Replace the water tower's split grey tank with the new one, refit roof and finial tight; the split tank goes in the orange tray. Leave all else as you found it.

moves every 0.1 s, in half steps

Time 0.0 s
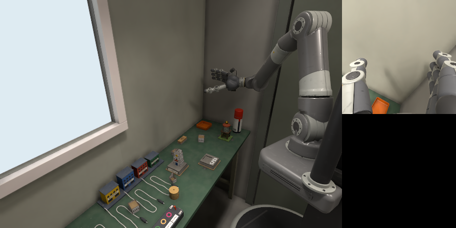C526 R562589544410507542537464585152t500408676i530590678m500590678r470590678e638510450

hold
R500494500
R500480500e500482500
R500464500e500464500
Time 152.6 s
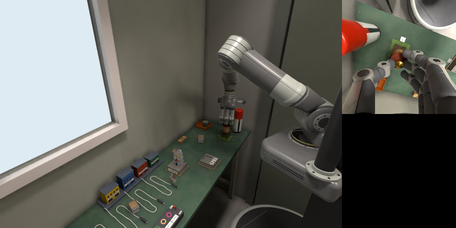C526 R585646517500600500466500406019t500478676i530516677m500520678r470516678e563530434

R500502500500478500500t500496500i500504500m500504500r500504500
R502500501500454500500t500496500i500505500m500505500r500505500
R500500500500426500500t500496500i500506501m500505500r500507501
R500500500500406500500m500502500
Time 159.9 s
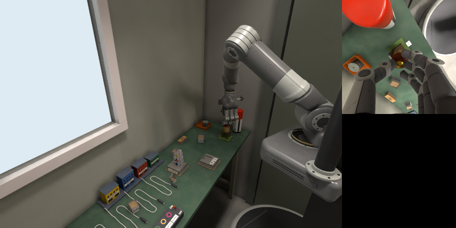C526 R585645518500600501514501401016t500481676i530514677m500521679r470514677e569523436

R503504497499584502500t500503499i500503500m500494498r500503500
R500506497499562502500t500502499i500502500r500502500
R501504498500534500500m500495498r500502500
R500504497t500504498m500494498r500501500
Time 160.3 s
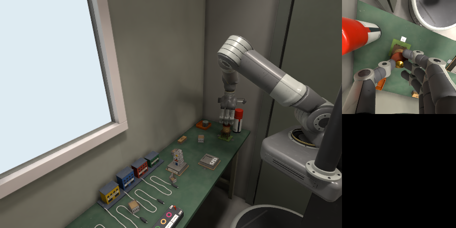C526 R585646518500600500467500406017t500480676i530517677m500520679r470517677e563530433

R501504498t500508498i500498500m500493498r500498500
R501504498497500500500t500511496i500497499m500492498r500497499
Rt500512495i500496499m500490497r500496499
R501504498500500500500t500511496i500498499m500491497
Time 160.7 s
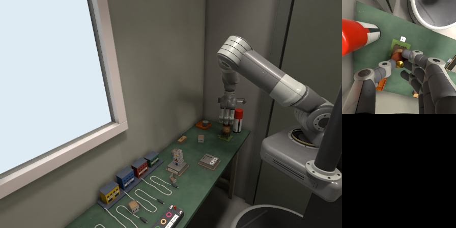C526 R586646518500600500466500406016t500481676i530515677m500520679r470515677e563530434

Rt500509497m500491498r500499500
Rt500507497i500501500r500501500
Rt500505498m500494498r500501500
Rt500502499i500500501m500498499
R500504497500498500500t500499500i500501500m500501500
Rt500498500i500502500m500502500r500502500
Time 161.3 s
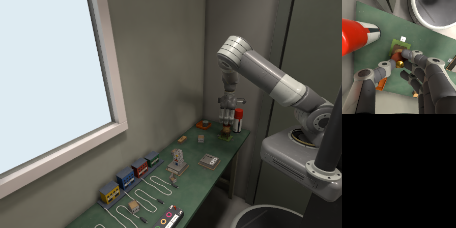C526 R585646518500600500466500406018t500480676i530514677m500521679r470515677e563530434

Rt500497500i500503500m500504500r500503500
Rt500496500i500505500m500505500r500505500
Rt500491500i500509501m500506500r500509501
Rt500493500i500509501m500503500r500509501
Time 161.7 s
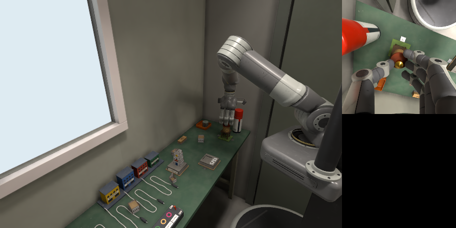C526 R585646517500600500466500406028t500475676i530520677m500526679r470520677e563530434

hold
R500496500t500497500i500505501m500501500r500505501
R501478498t500490500i500512501m500509500r500512501
R501458498t500487499i500515500m500513499r500514500e502488479
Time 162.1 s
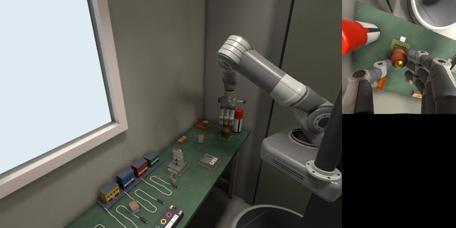C526 R585644517500600500466500406038t500468676i530529678m500530679r470529678e563529433

R502442486509494502500i500512500e503480447
R501434474519488506500r500506500e516460419
R501438464523486509500t500497500e531446411
R503450466523486509500
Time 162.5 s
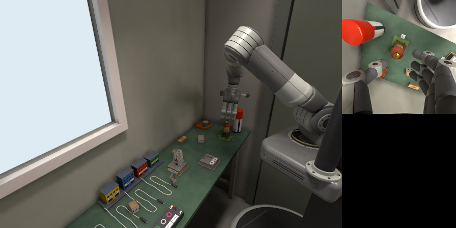C526 R586631513495599512473510404059t500458675i530540678m500540678r470540678e567521418

R502464473519488508500
R501476480512492505500
R501490490506496502500
R500498497
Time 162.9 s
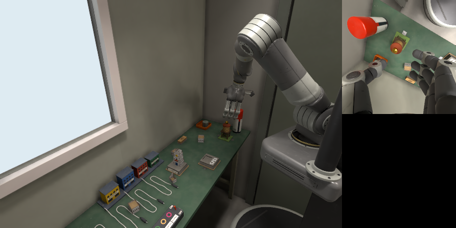C526 R586625508489597522479519404060t500457676i530540678m500540678r470540678e573514407

hold
hold
hold
hold
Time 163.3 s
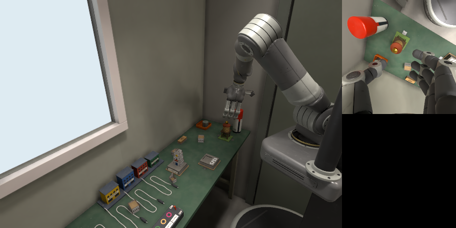C526 R586625508489597522479519404060t500457676i530540678m500540678r470540678e573514407

hold
hold
hold
hold
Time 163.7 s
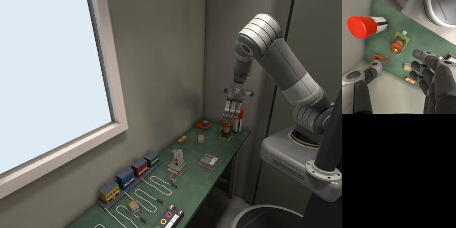C526 R586625508489597522479519404060t500457676i530540678m500540678r470540678e573514407

done
